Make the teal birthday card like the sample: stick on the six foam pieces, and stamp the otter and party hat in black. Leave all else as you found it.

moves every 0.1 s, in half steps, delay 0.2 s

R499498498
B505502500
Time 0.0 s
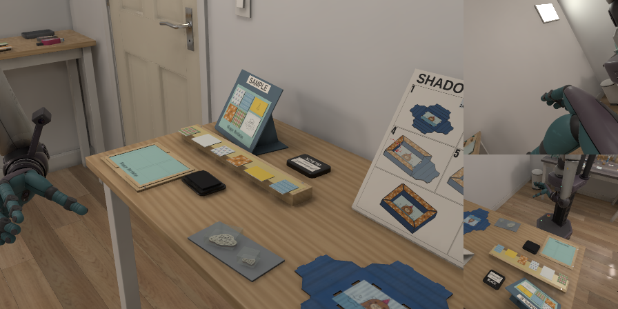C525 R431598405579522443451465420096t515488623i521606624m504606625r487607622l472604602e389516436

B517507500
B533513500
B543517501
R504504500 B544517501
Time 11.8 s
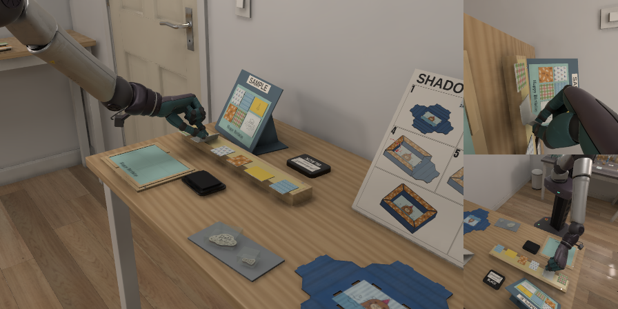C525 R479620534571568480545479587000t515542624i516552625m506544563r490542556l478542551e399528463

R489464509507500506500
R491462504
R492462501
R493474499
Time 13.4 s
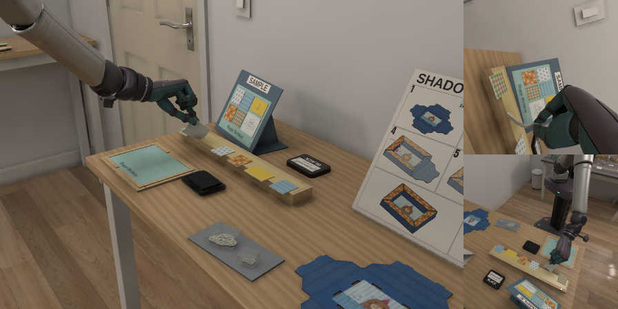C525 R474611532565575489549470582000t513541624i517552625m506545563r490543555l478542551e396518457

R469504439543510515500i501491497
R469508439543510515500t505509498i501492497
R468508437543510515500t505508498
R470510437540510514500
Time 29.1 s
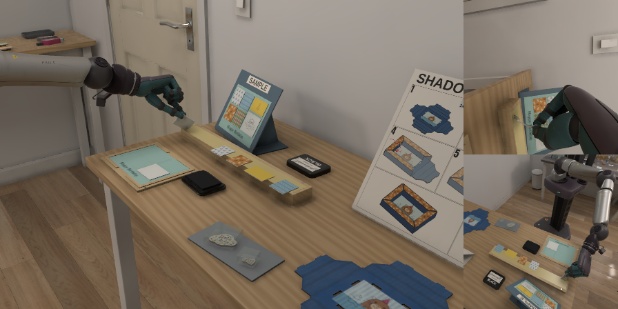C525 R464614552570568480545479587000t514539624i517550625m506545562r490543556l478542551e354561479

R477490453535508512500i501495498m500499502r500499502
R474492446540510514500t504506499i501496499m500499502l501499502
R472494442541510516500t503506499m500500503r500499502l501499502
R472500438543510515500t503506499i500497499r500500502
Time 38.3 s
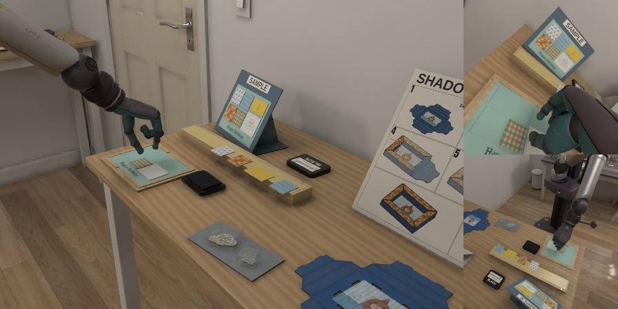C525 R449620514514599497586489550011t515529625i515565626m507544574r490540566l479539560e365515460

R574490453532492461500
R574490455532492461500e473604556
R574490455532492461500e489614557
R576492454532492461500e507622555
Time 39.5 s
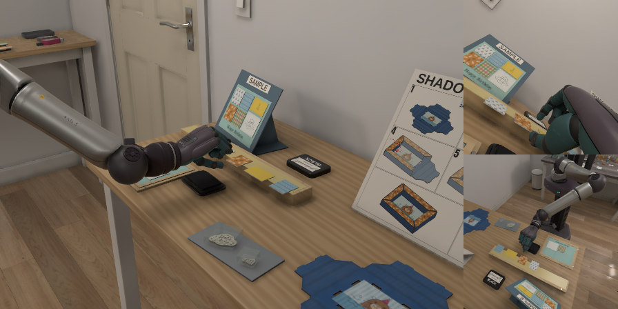C525 R493620498561567542555426539011t515529625i515565626m507544574r490540566l479539560e375562479

R526514515
R512506508500500500500
hold
hold
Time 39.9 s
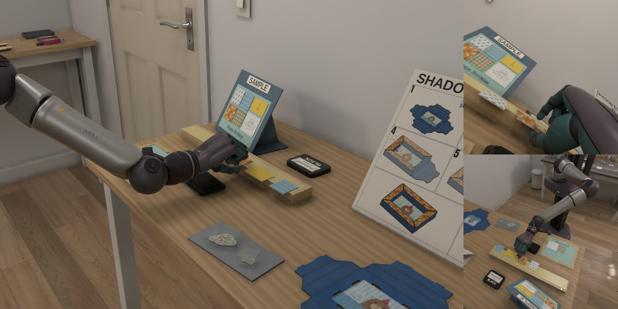C525 R502625501562564544553423537011t515529625i515565626m507544574r490540566l479539560e383569479

hold
R497496497499498498500t500505500i501493500
R493494494496496495500
R491494493493492494500t500506500i501493500
R491494495491490493500t500506500i501493500
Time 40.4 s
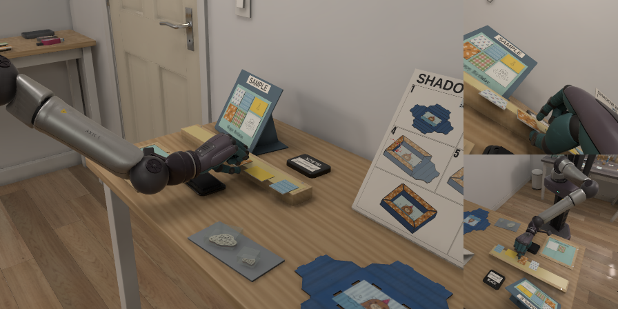C525 R502626502562565544553424538010t515529625i515564626m507544574r490540566l479539560e383569479

R493494494488488492500t500505500i501494500
R495496493487486490500t500506499i501493499
R495496493487486490500t500506500
R496496495485486491500t500503499i500497499
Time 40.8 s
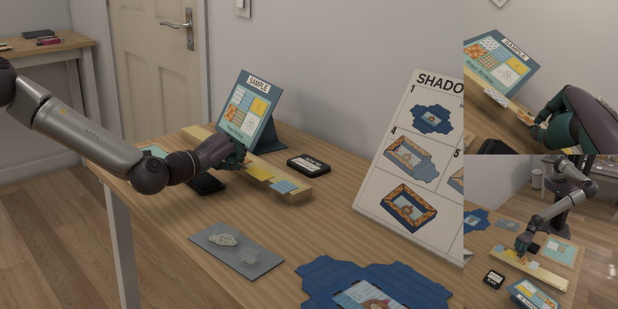C525 R501625501562564544548424544000t515537625i517555626m506544574r490540566l479539560e383570479

R496494500475490491500t500509497i501489496m500500499r500500499l500501499
R497492503463496494500t501517492i503479491m500500497r500500497l501500497
R497490508455500495500t502523489i505474487e468486507
R496488510452502494500t502522490m500500497r500500497l501501497
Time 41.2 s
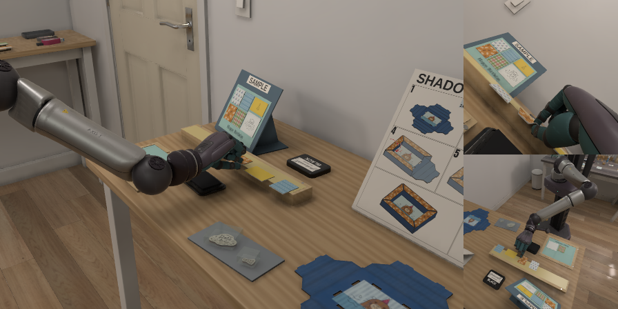C525 R500625501563566542539427556000t515540624i516553626m506544574r490540566l478539559e383571479

R494490511450504494500m500500497r500500497l501500497
R493492514449506493500m500500497
R491494515449508493500i505475488m500500497r500500497l500500498
R490494517449510493500
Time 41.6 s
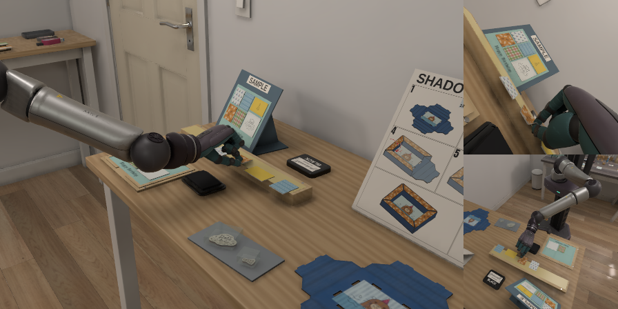C525 R501624501565572525538441571000t516541624i517552626m506544570r491540562l479540556e379569479

R489496520450512494500m500500497r499500497l500500498
R489496520452512494500
R487492521458512493500m500500497r500501498l500501498
R489486520465510495500
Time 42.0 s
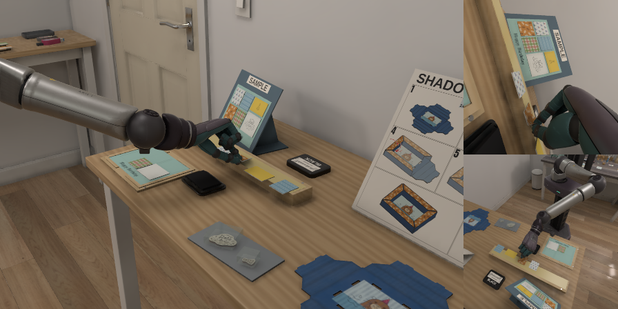C525 R500623503569573501540461583000t515541624i517552626m506544567r491540559l479540554e373564480

R489480515477508496500
R487472512m500501498r499501499l500501499
R490470508
R494468507
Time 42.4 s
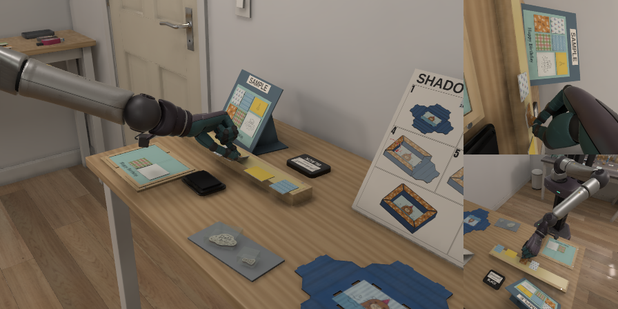C525 R499621505571568481545478587000t515541624i517551626m507544564r491541557l479541552e371557479

R493466505r500502499
R492466501
R493474499
hold
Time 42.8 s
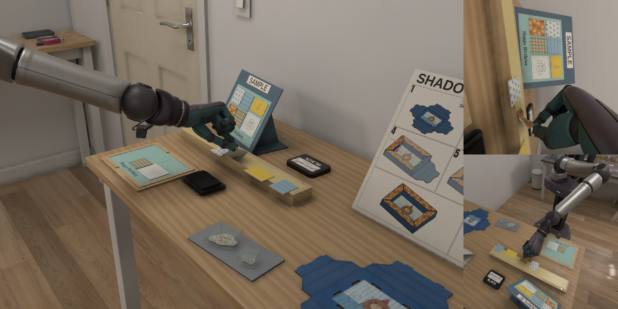C525 R498616507571568479545479587000t514541624i517551626m507545562r490542556l478541551e371551478

R497494499
hold
hold
Rt504517493i504480491l500501500
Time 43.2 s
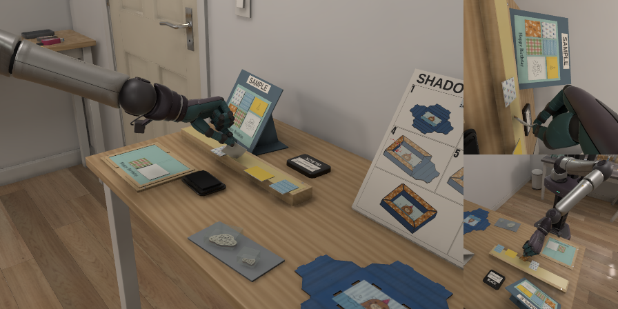C525 R497614507571568479545479587000t514541624i517551626m507545562r490543556l478541551e370547477

Rt503514495i503483493e511482495
Rt503512496i503485494e516470491
Rt503510497i502486495e521460487
Rt502510497i500487495e523462486
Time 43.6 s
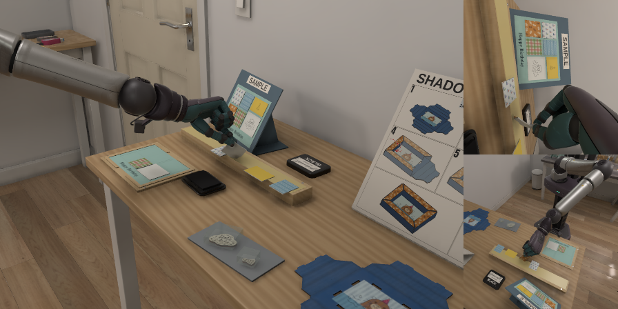C525 R497614507571568479545479587000t514541624i517551626m507545562r490543556l478542551e370547477

Rt502509497i499488495
Ri502490496e523466486
Rt504509497
Re526464483
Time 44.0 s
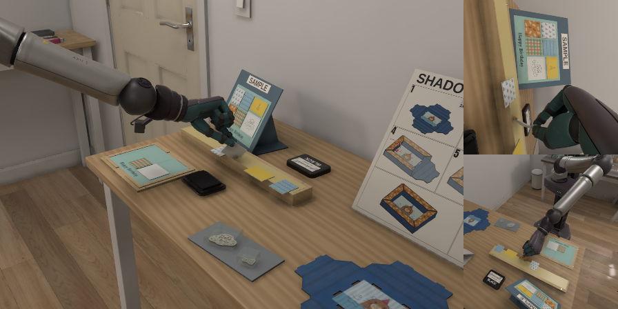C525 R497614507571568480545479587000t514539624i517551625m507545562r490543556l478542551e374541475

R497498497501500502500i501490496
R488496498508502503500e517466482
R480494498516502507500e507468484
R468492500527506508500t503508498e498466484
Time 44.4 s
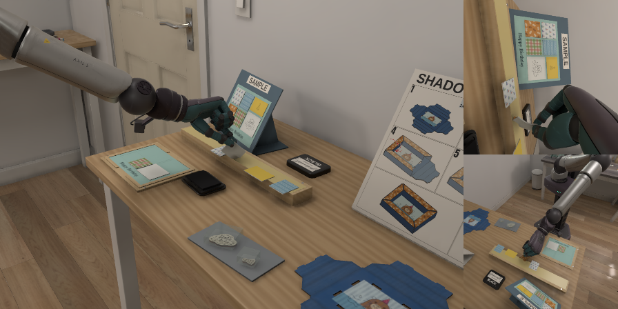C525 R497614507570568480545479587000t514540624i517551625m507545562r490543556l478542551e377536473

R457490500535508512500i501491497e491464484
R446492505540508514500e482464483
R434494508541508516500e472466485
R417500514543508515500e461474490
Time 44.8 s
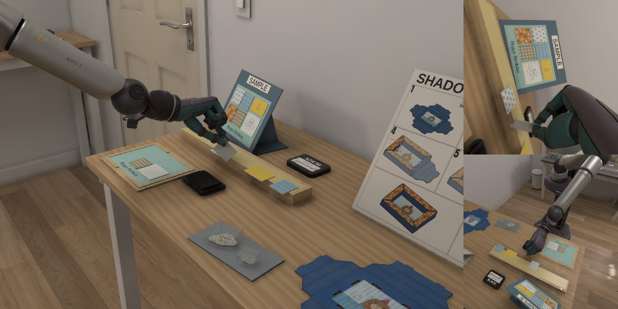C525 R492613507566574488550469581000t514540624i517552626m507545562r490543556l478542551e378530470

R403504522543510515500e447480491
R392508527543510515500e435486494
R386508527543510515500e431492494
R384508528543510515500e429494495
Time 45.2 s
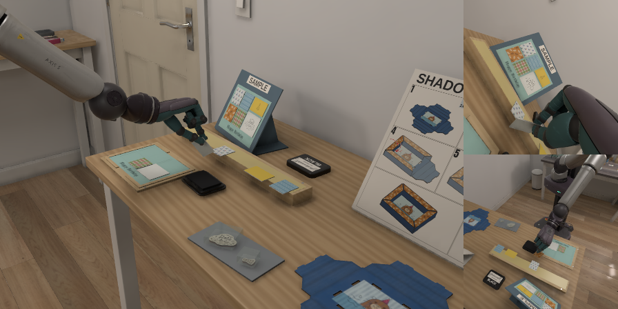C525 R478614511559581504556455569000t514540624i517551626m507545562r490543556l478542551e372525468

R384510528542510513500
R388512526540510514500
R393514524538508515500
R402520520536508513500
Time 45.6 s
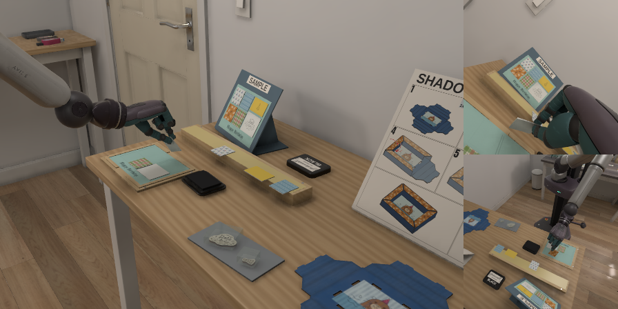C525 R459615517553582521564445554000t514540624i517551626m507545562r490543556l478542551e361523467

R417522519532506511500
R432524513527506508500
R446522511522504506500
R460526503515504505500
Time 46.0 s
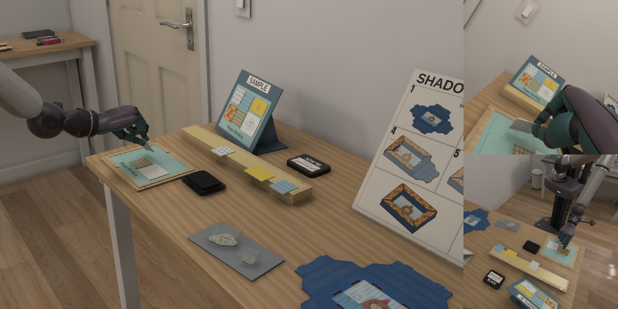C525 R445618520549581533570441541000t514540624i517551626m507545562r490543556l478542551e352524466

R472530496509502501500
R484528492502500504500e503512507
R488522492497500508500e512500502
R493514492492500512500
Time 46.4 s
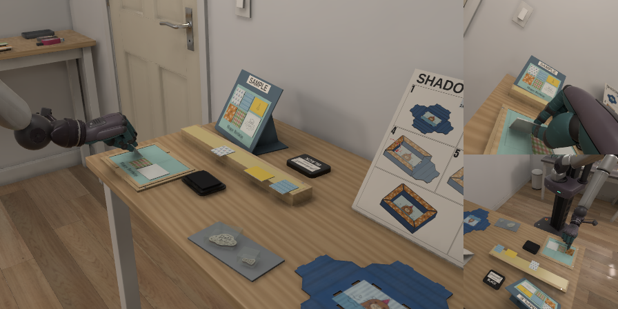C525 R437623522547578540572439533000t514540624i517551626m507545562r490543556l478542551e349528467

R495510493490500513500
R498504496491500510500
R498502496
hold
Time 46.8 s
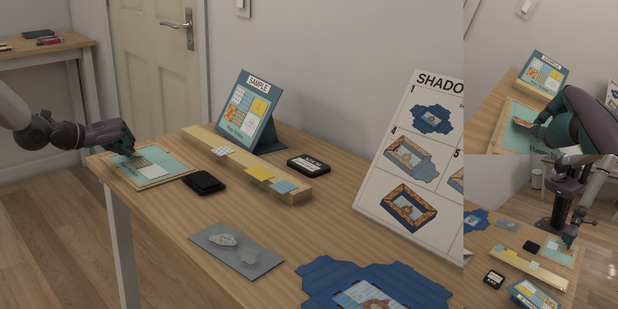C525 R435626521543582538575444535000t514540624i517551626m507545562r490543556l478542551e350527467

hold
hold
R500500500499500503500t504508497
R503502501492500512500
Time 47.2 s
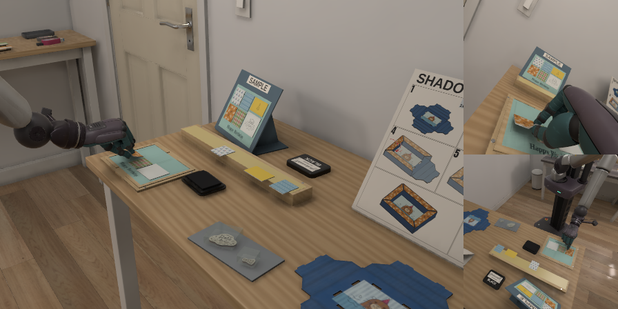C525 R435626521541584536577447536000t514540624i517551626m507545562r490543556l478542551e351525466

R503506503486500523500
R505506502479500532500
R506508500476500536500
R507506501474500537500
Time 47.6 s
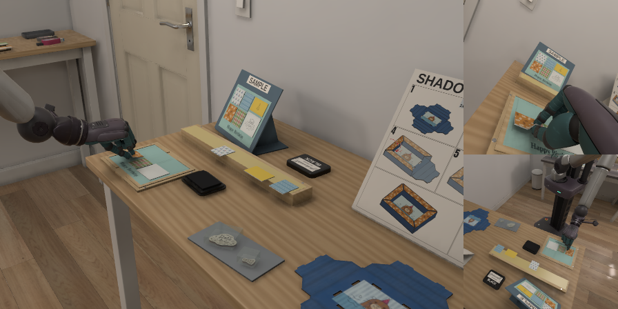C525 R435627521535588532580455539000t515539624i517551626m507545562r490543556l478542551e353523466

R507504501474498537500
R506502504475498538500
R506504504475498538500
R504506505473500539500
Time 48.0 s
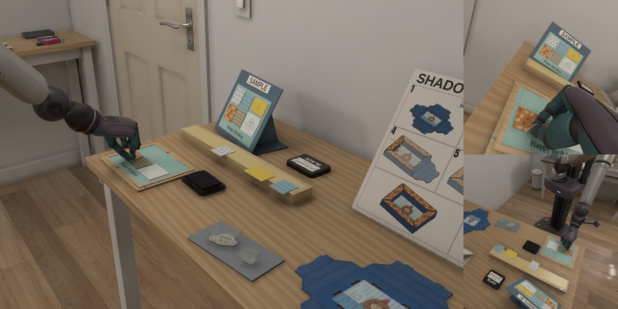C525 R436629521516597518587478544000t515540624i517552626m507545562r490543556l478542551e356520464

R503508503474500537500
R501508502480500525500
R499508498
hold
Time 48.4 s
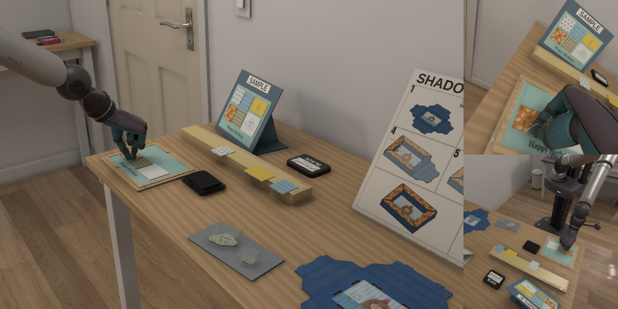C525 R436629522497600506589500545000t515540624i517551626m507545562r490543556l478542551e354525466

hold
hold
R496510495t503506499i501493498
R496512495t501502499i500498499
Rt500499500i500501500
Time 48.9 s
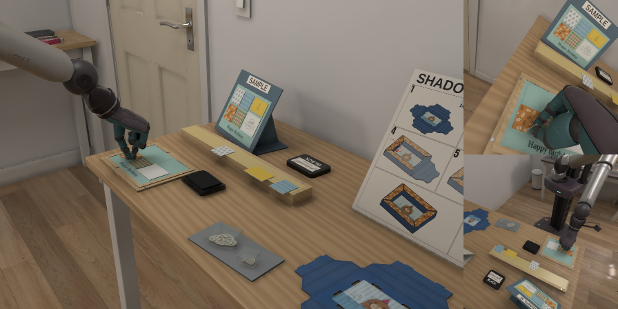C525 R437629522491600501589507545000t515539624i517551626m507545562r490543556l478542551e355526468

R497512497t500497500i499504500
Rt500496500i499506501
Rt501489500i498520501m500499505r500498504l501498503
R494508496t501488499i497524499m500499506r500499504l500499503
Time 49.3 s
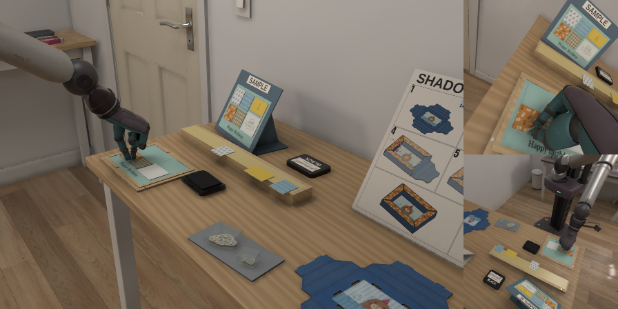C525 R437629522491600501589507545000t515537624i517550625m507545562r490543556l478542551e355526468

R491508495499500503500t501488499i497529498m500500506r500498507l500499504
R485502491502500506500t501490499m500500503l500499502
R479496485506500510500t501497501i498517503m500500506r500499506l501498506
R471496477509500516500t501511499i500497502m500499504r500500502l501499503
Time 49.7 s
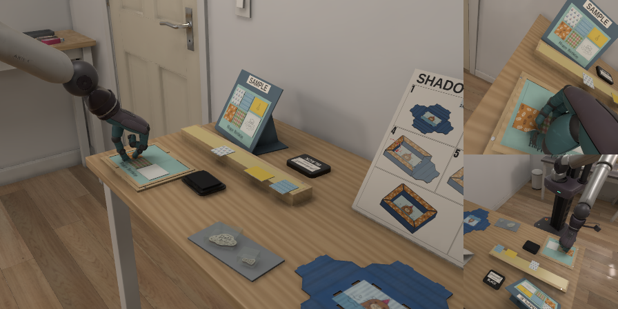C525 R436630521491600501589507545006t514530623i516559621m507544568r490541560l478541554e355526468

R473500476509498516500t502523495i503480498m499500500r500500498l501500500
R477504481505498513500t502526492i504472494m500500497r500500497
R484502493m500500497r500500497l501500498
R485498511t500508497i501491497m500500497r500500497l500500498
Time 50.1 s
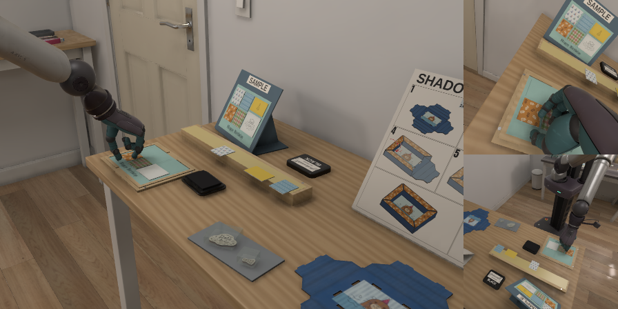C525 R432629519484599505588512546003t516536622i516565623m506543572r490541564l479539558e359520464

R480498525t499485505i498510504m500500502r500500502l500500502
R475498534m500501504r500499503
R478498535t499486504i498509503
R492498533i498508502m500500502r500500502l500500502
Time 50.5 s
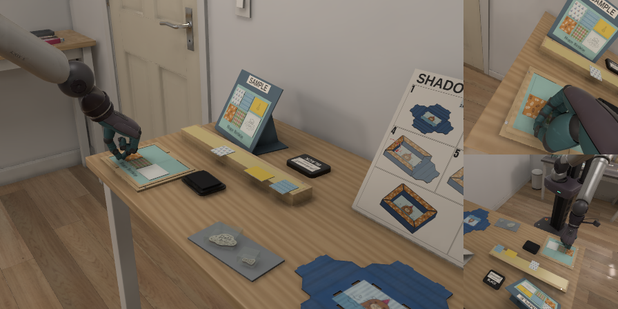C525 R430629519481598506587514547000t516544620i517555622m506543569r490540561l479540555e360518463

R511502526i499506501m500500502
R524502505i499506501r500501501
R530502483i499506501
R531502466i499507502r500500501e528488495
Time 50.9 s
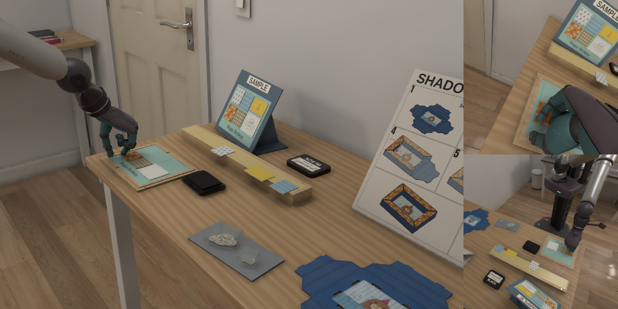C525 R428628526481598506587514547009t515529624i515562625m506544573r490540565l479539559e357522465

R532502461i499507502
R533502476i499507502
R531504496i498506501
R515504515i498506501
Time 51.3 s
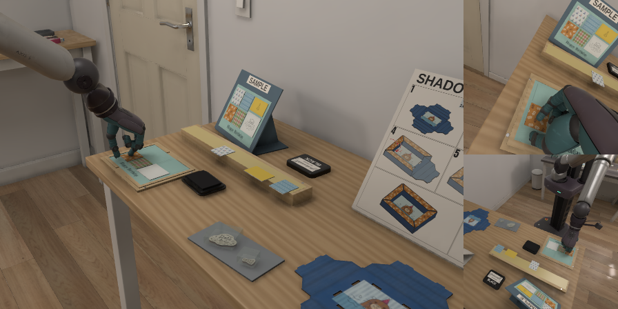C525 R432628524481598506587514547010t515529625i516563625m506544574r490540566l479539559e361520465

R496504528
R480504536
R474504537i499506501
R478494526
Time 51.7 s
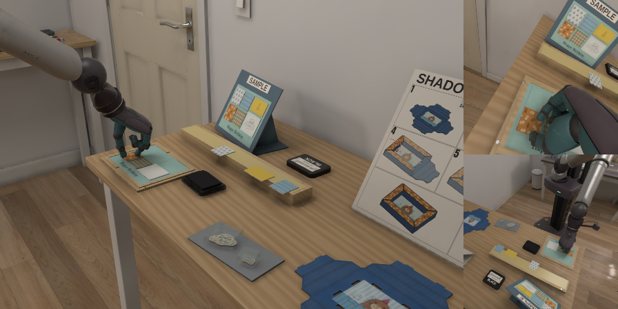C525 R436628524482598506587514547011t515529625i515564626m507544574r490540566l479539559e363522466

R486486512i499504500
R493486503
Ri500498500
Ri501496500
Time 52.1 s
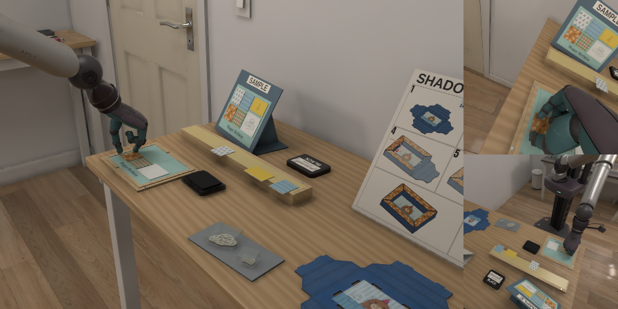C525 R432628529482598506587514547013t515529625i514569626m507544574r490540566l479539559e359524467

R499496498i501495499
hold
hold
R512484487505500491500
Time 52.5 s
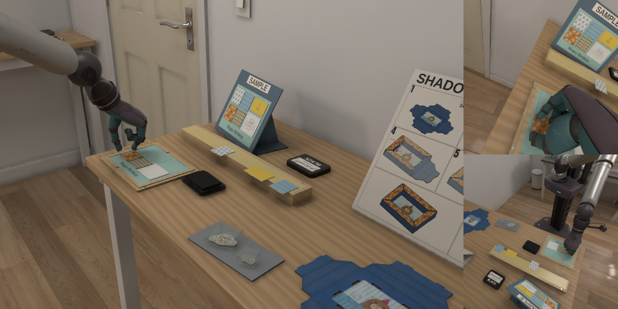C525 R432626529481598506587514547011t515529625i515565626m507544574r490540566l479539559e359524467

R528472473510500481500
R551464455514498471500
R567468442517498463500
R578478431517498463500
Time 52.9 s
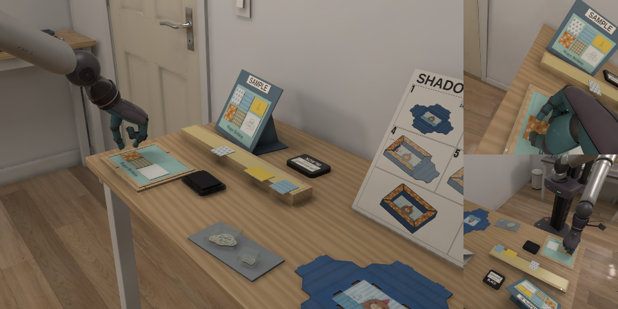C525 R435624527487599509588507547011t515529625i515564625m507544574r490540566l479539559e359522466

R581486428515498463500
R583488427515498463500e664442416
R588484425516498461500e645468426
R590484424519496458500e619490443
